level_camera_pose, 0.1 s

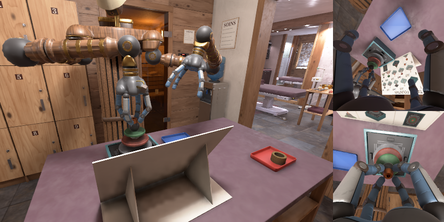R -137 241 618, 0 100 0, -98 0 18, 37, tips 0 -29 179, 28 0 179, 0 28 179, -28 0 179. L 100 151 796, -30 94 -17, 82 34 45, 195, tips 0 110 179, 110 0 179, 0 -110 179, -110 0 178. Base. Camera 469, 0 32 95, 100 -1 0
R466560404500600500402500518037t500500500i500500500m500500500r500500500 L525538449470594483582534545195t500500500i500500500m500500500r500500500 B500500500

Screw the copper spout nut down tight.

R466560404500600500402500518029t500505500i495500500m500495500r504500500
